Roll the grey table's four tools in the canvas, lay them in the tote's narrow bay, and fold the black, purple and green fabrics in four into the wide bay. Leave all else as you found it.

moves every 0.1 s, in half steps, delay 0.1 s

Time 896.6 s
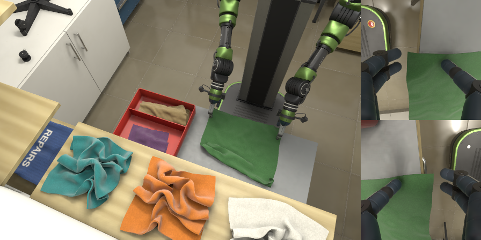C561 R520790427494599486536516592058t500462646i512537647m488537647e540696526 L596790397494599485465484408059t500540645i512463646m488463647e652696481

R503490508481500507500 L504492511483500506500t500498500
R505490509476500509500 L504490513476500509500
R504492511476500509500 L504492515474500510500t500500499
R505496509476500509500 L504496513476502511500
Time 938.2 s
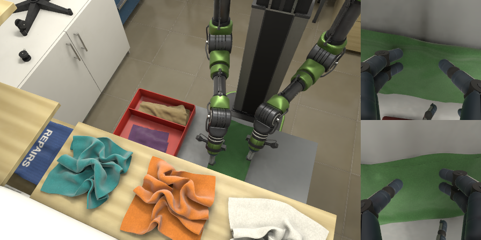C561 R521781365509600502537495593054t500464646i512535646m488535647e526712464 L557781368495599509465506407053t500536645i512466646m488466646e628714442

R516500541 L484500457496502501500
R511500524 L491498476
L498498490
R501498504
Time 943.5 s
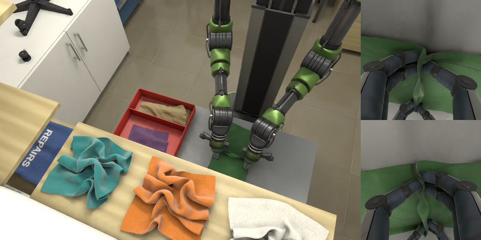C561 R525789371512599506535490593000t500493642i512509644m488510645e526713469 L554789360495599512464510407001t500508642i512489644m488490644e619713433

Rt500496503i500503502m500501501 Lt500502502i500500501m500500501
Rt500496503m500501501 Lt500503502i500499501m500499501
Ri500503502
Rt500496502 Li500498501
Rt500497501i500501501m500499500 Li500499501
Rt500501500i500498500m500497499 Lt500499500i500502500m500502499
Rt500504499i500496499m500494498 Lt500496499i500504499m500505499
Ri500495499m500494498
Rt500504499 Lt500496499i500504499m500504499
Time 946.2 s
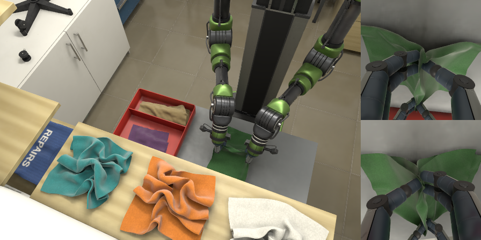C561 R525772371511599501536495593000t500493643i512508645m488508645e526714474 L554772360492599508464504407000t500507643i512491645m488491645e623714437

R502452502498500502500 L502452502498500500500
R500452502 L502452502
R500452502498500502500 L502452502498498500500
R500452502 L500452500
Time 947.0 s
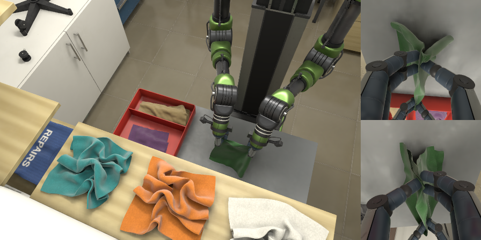C561 R525755371510599498536498593000t500493643i512508645m488508645e526714474 L554755360491599505464502407000t500507643i512491645m488491645e623714437

R500452502498500502500 L502452502
R502450500 L502452502
R502452502 L502452502
R500450502 L500450502
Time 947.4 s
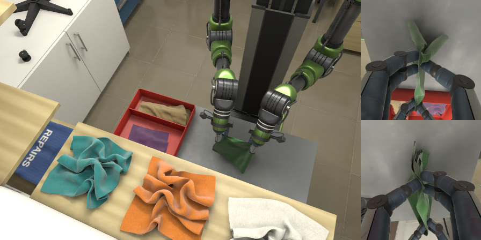C561 R525747371510599497536499593000t500493643i512508645m488508645e526714473 L554747361491599504464501407000t500507643i512491645m488491645e622714436

R500452502 L500450502
R500452502 L502452502498500502500
R502452502 L502452502
R501452504 L502452502500500500500
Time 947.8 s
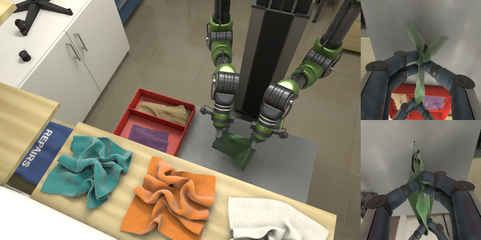C561 R525738371510599497536500593000t500493643i512508645m488508645e526713470 L554738361490599504464500407000t500507643i512491645m488491645e620713434

R501450504 L502452502
R501454504 L502452502
R502460502 L501460504
R502470502 L502470502
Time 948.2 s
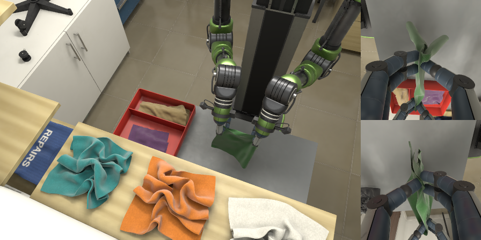C561 R525730372510599497536500593000t500493643i512508645m488508645e526713467 L554730361490599504464500407000t500507643i512491645m488491645e618713432

L502482502
hold
hold
R500498502
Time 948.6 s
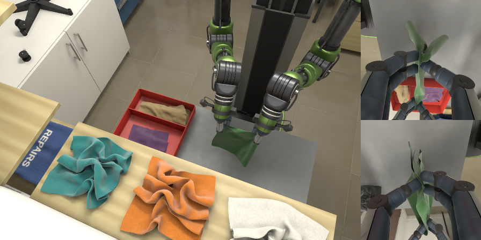C561 R526726372510599497536499593000t500493643i512508645m488508645e526713465 L554726361490599504464500407000t500507643i512491645m488491645e617713431

L500500502
hold
hold
R502498502
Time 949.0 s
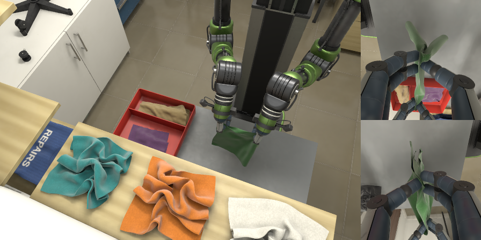C561 R525726372510599497536499593000t500493643i512508645m488508645e526713465 L554726361490599504464501407000t500507643i512491645m488491645e617713431

hold
hold
hold
hold
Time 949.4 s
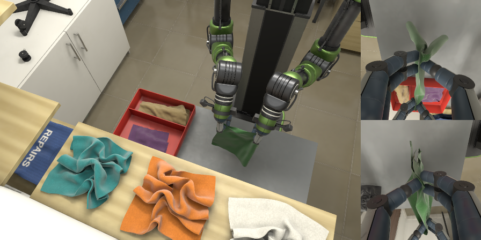C561 R526726372510599497536499593000t500493643i512508645m488508645e526713465 L554726361490599504464500407000t500507643i512491645m488491645e617713430

hold
hold
B500499500
B500493500
B500483500
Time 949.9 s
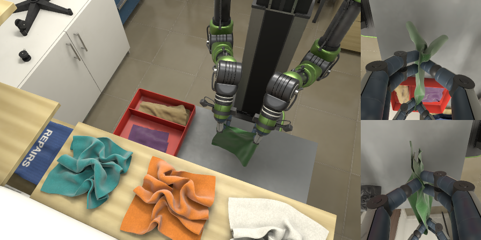C561 R526726372510599497536499593000t500493643i512508645m488508645e526713465 L554726361490599504464501407000t500507643i512491645m488491645e617713431

B500473500
B500464500
B500456500
R495498505 B500449501
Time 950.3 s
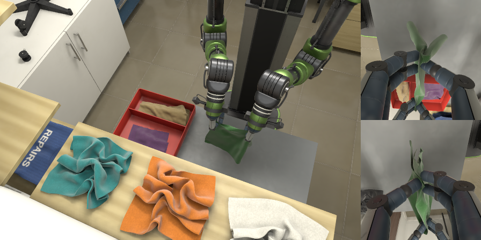C561 R516726375509600497536499593000t500493643i512508645m488508645e517713469 L545726364490599504464500407000t500507643i512491645m488491645e607713434

B500443501
B500438501
R500498502 B500435500
B500434500
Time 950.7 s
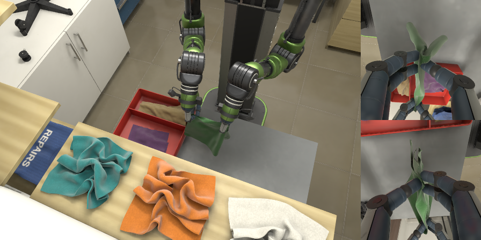C561 R494726384509600497536499593000t500493643i512508645m488508645e494713478 L523726373490599504464501407000t500507643i512491645m488491645e585713443

B500434500
B500435501
B500438501
B500443500
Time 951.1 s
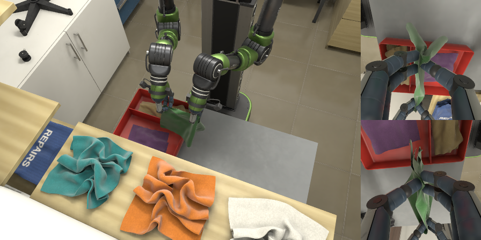C561 R467726394510599497536499593000t500493643i512508645m488508645e468713488 L496726384491599504464501407000t500507643i512491645m488491645e558713453

B500449500
B500456500
B500464501
B500473500
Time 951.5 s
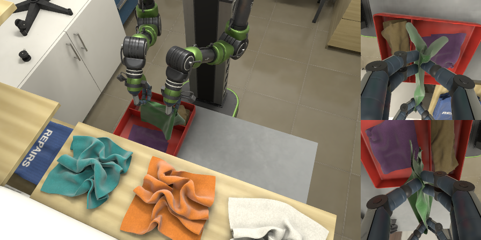C561 R446726403510599497536499593000t500493643i512508645m488508645e447713496 L474726392491599504464500407000t500507643i512491645m488491645e537713461

B500483500
B500493500
hold
hold
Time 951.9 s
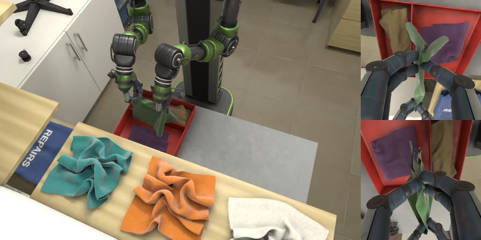C561 R438726405510599497536499593000t500493643i512508645m488508645e439713499 L467726395491599504464501407000t500507643i512491645m488491645e530713464

hold
hold
hold
hold
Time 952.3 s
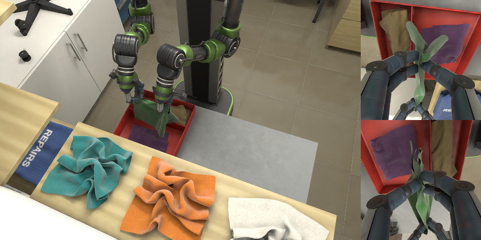C561 R439726405509600497536499593000t500493643i512508645m488508645e440713499 L468726394490599504464501407000t500507643i512491645m488491645e530713464

hold
hold
hold
R502500510502500498500 L502500510502500498500
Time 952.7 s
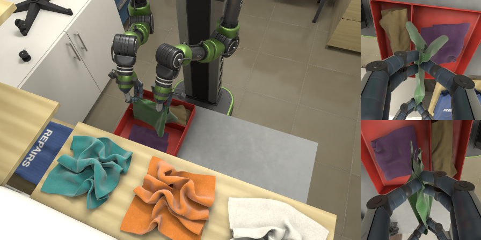C561 R439726405510599497536499593000t500493643i512508645m488508645e439713499 L468726394490599504464501407000t500507643i512491645m488491645e530713464

R503500521504500499500 L503500521504500499500
R503502533508500497500 L505502533508502497500
R506502541511498496500 L508502542511502496500
R507504546513498496500 L508502544513502496500
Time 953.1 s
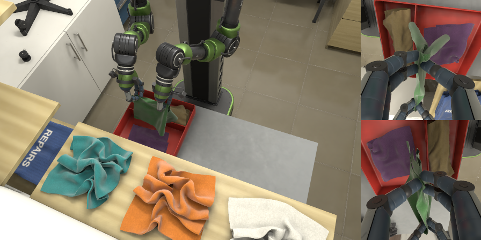C561 R439726408511599499536497593000t500493643i512508645m488508645e439713500 L468726397491599507464503407000t500507643i512491645m488491645e530713465

R507504548513498496500 L507502546513502496500
R507504548513500496500 L507504546513502496500
R507504548513500494500 L507504546513502494500
R507504548513498494500 L509504546513502494500
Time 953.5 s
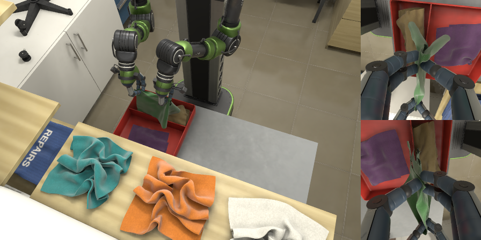C561 R441727416513599507535489593000t500493643i512508645m488508645e439713503 L470727405494599514463511408000t500507643i512491645m488491645e532713467

R507504546513498494500 L509506546515502494500
R508510544515498494500 L510510544517502494500
R510516542517498494500 L510516542517502494500
R509524536519498495500 L511524536517502492500
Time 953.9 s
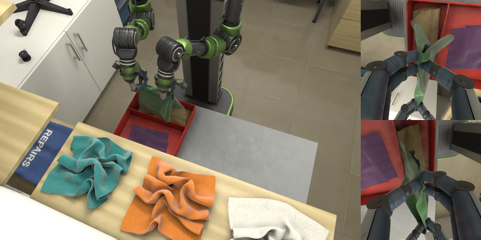C561 R442728424517597515533480592000t500493643i512508645m488508645e439714507 L471728413498597523463520409000t500507643i512491645m488491645e533713468

R509530532519498495500t500504499 L512532530517502492500
R509538524515498494500 L509538522515502494500
R506540517511500496500 L508540515510502498500
R502536510507500497500i500497499 L505534509506500499500
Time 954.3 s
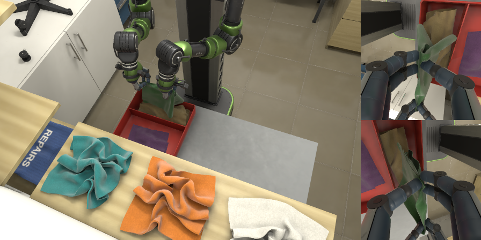C561 R444733430520595526531469590000t500493643i512508645m488508645e439714508 L473733419503594533463531413000t500507643i512491645m488491645e534714470

R501526506t500505498i500496499 L503526507
R501514504
Rm500495498 L502506502
hold
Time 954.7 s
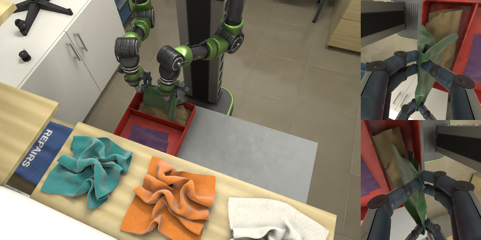C561 R444739431522593529531466589000t500493643i512508645m488508645e439714510 L473739420503593535463534414000t500507643i512491645m488491645e535714471

hold
hold
hold
hold
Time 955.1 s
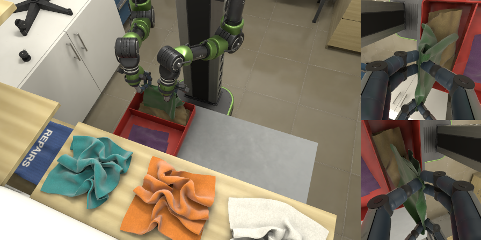C561 R445739431522593528531466589000t500493643i512507645m488508645e439714510 L473739420503594535463534414000t500507643i512491645m488491645e535714471

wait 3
R499502496 L499500496
R496504487 L496502487498500500500
R491506478498500502500 L493506479
R490508472496500501500 L490510472496500501500
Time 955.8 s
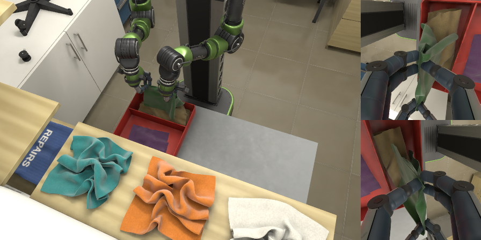C561 R444739430522593528531466589000t500493643i512507645m488508645e439714510 L473739419503594535463534413000t500507643i512491645m488491645e535714470

R488510470496500501500 L488510470
R488512470494500501500 L490512470496500501500
R488514472493500503500 L490512470494500501500
R490516472493500503500 L490516470493500503500
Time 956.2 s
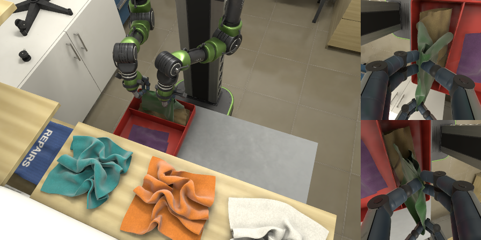C561 R442741425521594526531468590000t500493643i512507645m488508645e439714506 L471741414503594533463532413000t500507643i512491645m488491645e533713468

R490518474493502503500 L490518472493498503500
R490520474493502503500 L492520475493498503500
R490520474493502503500 L492520475492498503500
R492520475493500503500 L492520475492500503500
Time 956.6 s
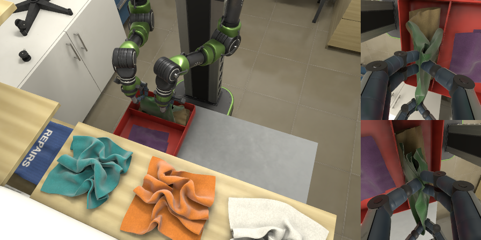C561 R440745419520595523532472590000t500493643i512507645m488508645e439714505 L469744408501595530463528412000t500507643i512491645m488491645e531713466

R492520475492500503500 L492520475492500503500
R492520475492500503500 L492522475493500503500
R489520476492502503500 L492520475493498503500
R489520476492502503500 L492520475493498503500
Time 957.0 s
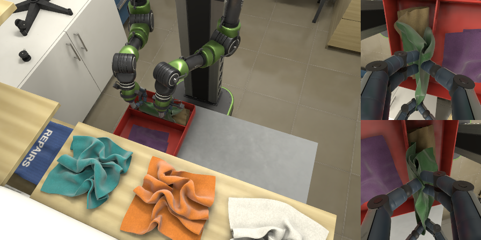C561 R438748414518597519533476591000t500493643i512507645m488508645e439713503 L467748403500597526462524410000t500507643i512491645m488491645e531713466

R490522474 L492520475492498503500
R492522475493500503500 L491522476492500503500
R492522475492500503500 L491522476492500503500
R491520476492500503500 L492520475492500503500
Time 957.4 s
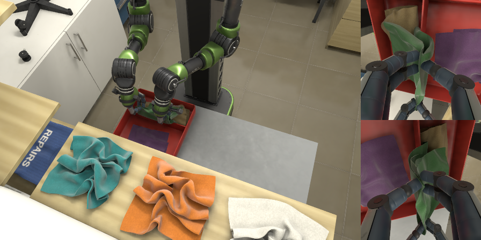C561 R436752409517597515534480592000t500493643i512507645m488508645e438713502 L465752398498598522463520409000t500507643i512491645m488491645e530713464

R489520476492502503500 L492520475492500503500
R490520474492502503500 L492520475492500503500
R490520474492502503500 L492522475493498503500
R490520474492500503500 L492520475493498503500
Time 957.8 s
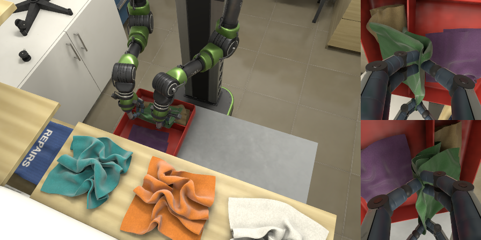C561 R434756405515598510534485593000t500493643i512507645m488508645e438713500 L463756393496598517462515408000t500507643i512491645m488491645e529712463

R492520475493500503500 L490520474493498503500
R491522476493500503500 L490520474492500503500
R491522476492502503500 L492522475492500503500
R490520474492502503500 L491522476492500503500
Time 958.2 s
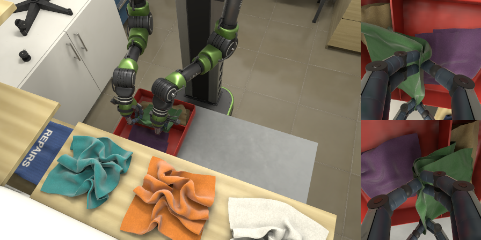C561 R433760400514599506535489593000t500493643i512507645m488508645e438712498 L461760388494599514463511408000t500507643i512491645m488491645e528712462

R490520474492500503500 L492520475492498503500
R492520475493500503500 L491518476492498503500
R493516481493500503500 L493516479
R496512487 L496512485495500503500
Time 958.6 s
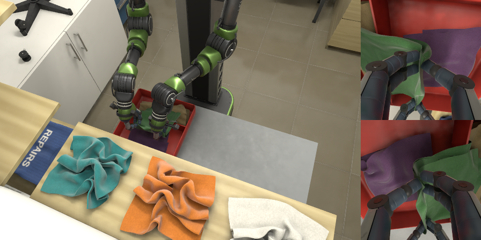C561 R431764395512599502535494593000t500493643i512507645m488508645e438712496 L459764384493599509464506407000t500507643i512491645m488491645e527711460

R497506493
L500502498
hold
hold
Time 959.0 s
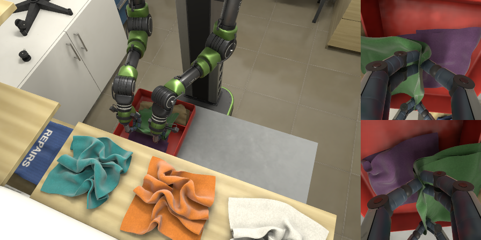C561 R430766393511599500536496593000t500493643i512507645m488508645e437712495 L459766381492599507463504407000t500507643i512491645m488491645e526711459

hold
hold
hold
hold
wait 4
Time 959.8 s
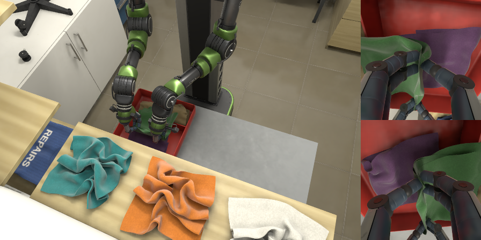C561 R430766393511599500536496593000t500493643i512507645m488508645e437712495 L459766381491599507463504407000t500507643i512491645m488491645e526711459

hold
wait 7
R499500496498500500500 L501500496498500500500
R497504492496500501500 L499504490
R494508483 L497508481496500501500
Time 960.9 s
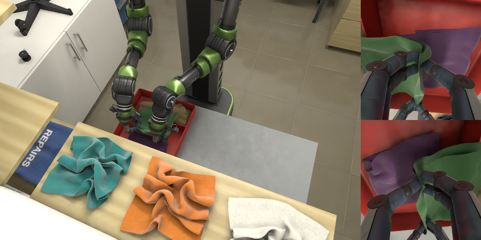C561 R430766392511599499536497593000t500493643i512507645m488508645e437712495 L459766381492599507463503407000t500507643i512491645m488491645e526711459

R493512479496502501500 L493512477496500501500
R492512475494502501500 L492512475493498503500
R492514475493502503500 L492512475493498503500
R492514475493500503500 L494514475493500503500
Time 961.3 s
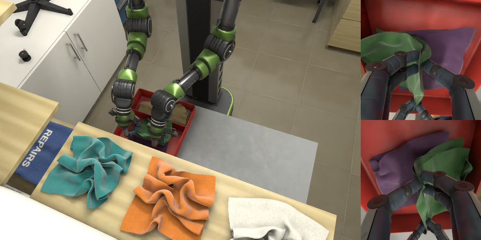C561 R428769388510599497536500593000t500493643i512507645m488508645e437711493 L457769376490599504464500407000t500507643i512491645m488491645e525710457

R492514475493500503500 L494512475494500501500
R492514475493500503500 L492514475494500501500
R492514475493500503500 L492514473493498503500
R490514474494500501500 L492516475493500503500
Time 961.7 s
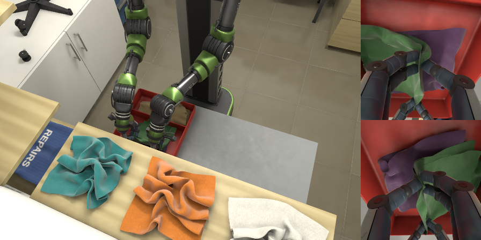C561 R427771383508599493536503593000t500493643i512507645m488508645e437710490 L455771372489599501464497407000t500507643i512491645m488491645e523709455

R490514474494502501500 L492514475493500503500
R489514476494502501500 L492514475494500501500
R491516476493502503500 L493516477494498501500
R491516476493500503500 L493516477493498503500
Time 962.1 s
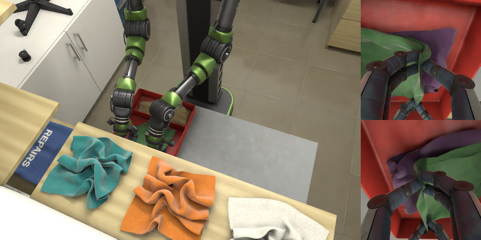C561 R425774378507599490537507593000t500493643i512507645m488508645e436709486 L454774367488599497464493407000t500507643i512491645m488491645e521708452

R491518476493500503500 L491516476493500503500
R491516478493500503500 L491518476493500503500
R491518478493500503500 L491518476493500503500
R491520478493500503500 L493520479493498503500
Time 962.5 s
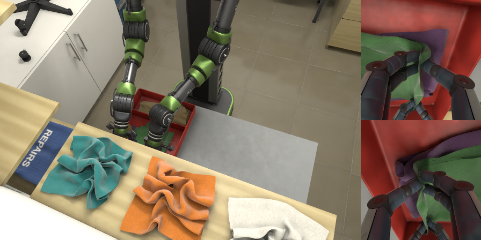C561 R423778373506599486537511592000t500493643i512507645m488508645e436708482 L452778362487599494465489407000t500507643i512491645m488491645e519707449

R493520481494502501500 L495520481493498503500
R494516485494502501500 L496518485494500501500
R495512491 L498512490494500501500
R499508496496500501500 L499506496
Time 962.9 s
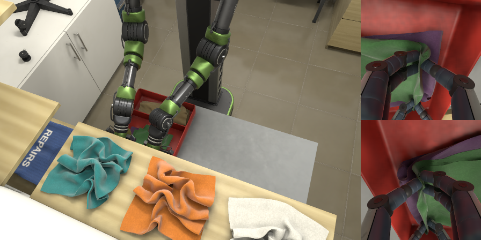C561 R422781370505598483537514592000t500493643i512507645m488508645e435706479 L450781358485598490466485407000t500507643i512491645m488491645e517705446

hold
hold
hold
hold
R500502500 L500502500
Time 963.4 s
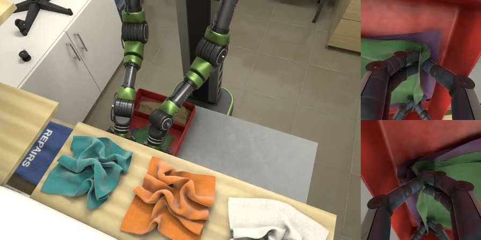C561 R421782369504598481537516591000t500493643i512507645m488508645e435706479 L450782358485598489466484407000t500507643i512491645m488491645e517705446

R498504500t500501499i500499499m500497499 L500506500t500499499i500502499m500502499
R500506500t500494501i500505500m500504500 L500506500t500505501i500497500m500496500
R500504502496500501500t500492502i500507501m500506501 L502504500496500501500t500509502i500494501m500493501
R502500502493500503500t500487502i500511501m500511501 L502500502493500503500t500513502i500490501m500489501
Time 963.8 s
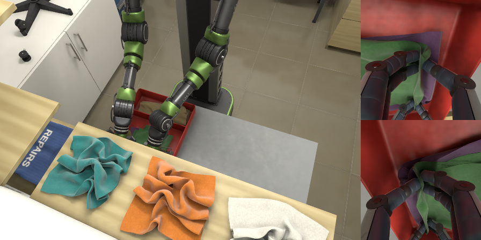C561 R421783369504598481537516591002t500490644i512509645m488510645e435706478 L450783358485598489466484407003t500510644i512490645m488490645e516705445

R501496504492500503500t500492501i500507501m500507501 L501496504491498505500t500508501i500494501m500494501
R501492504492502503500t500492501i500508501m500508501 L501492504492498503500t500508501i500493501m500493501
R501490506492502503500 L503490505492498503500
R501482504t500495500i500505500m500505500 L501480504t500504500i500495500m500495500
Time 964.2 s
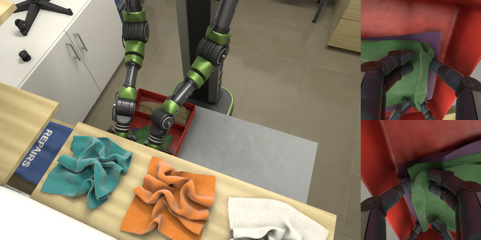C561 R421783369502597477538521590022t500480645i512519646m488519647e435707480 L450783358483597484467479408022t500521645i512481646m488481647e517706447

R503474505496500501500i500504500m500504500 L501474506496500501500t500503500i500496500m500496500
R503466508t500495500i500505500m500505500 L503466508t500505500i500495500m500495500
R504460515500500500500m500504500 L506460513500500500500t500504500
R503446523504500499500 L511446520504500499500i500497500
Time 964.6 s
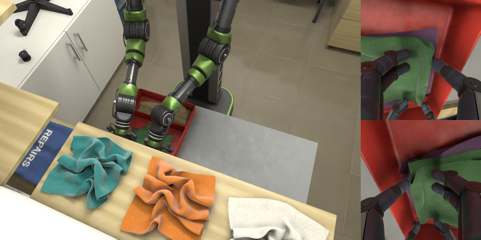C561 R421778370501597474537523590032t500475645i512524647m488524647e436708484 L450778359482597482467477408033t500526646i512476647m488476647e519707450

R504436531508500499500 L518438527507502497500
R506432539510498498500 L521432533509502495500
R508434544510498498500 L525434538511502494500
R507436550512498498500 L526434540511500494500
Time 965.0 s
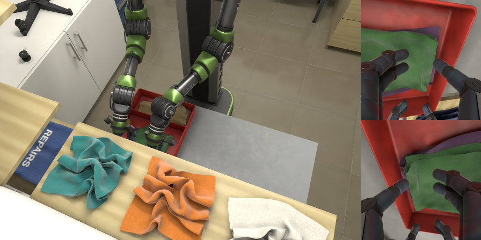C561 R422767375502598479537519591036t500473646i512526647m488526647e436710489 L454767363484598485466481408036t500527645i512474647m488474647e523709454

R507436550512500500500 L528438543511500492500
R507438552514500500500 L528438543511502492500
R507440550514498498500 L528440543511502492500
R506450543512498498500 L523450536
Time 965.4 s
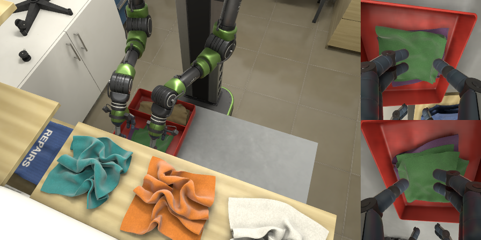C561 R423756384503599486537512592036t500473646i512526647m488526647e437711494 L459756371489599492465488407036t500527645i512474647m488474647e526711458

R504462531 L518462527507500495500
R503478519504500499500 L510480516
L505490507
R501498504502500500500
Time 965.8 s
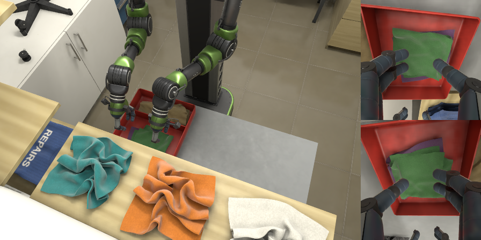C561 R424750389504599490536508593036t500473646i512526647m488526647e437712496 L462750375491600495464493407036t500527645i512474647m488474647e527711460

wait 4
R502498500
hold
hold
R502498502
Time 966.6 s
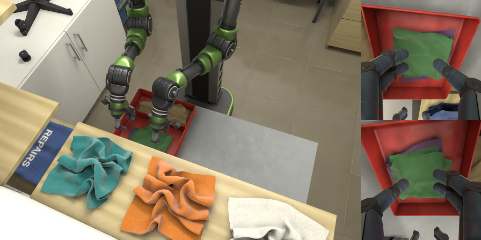C561 R424750389504600491536507593036t500473646i512526647m488526647e437712496 L462750375491600496464493407036t500527645i512474647m488474647e527711459

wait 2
B500502500
B500507500
B500513500
B500520501
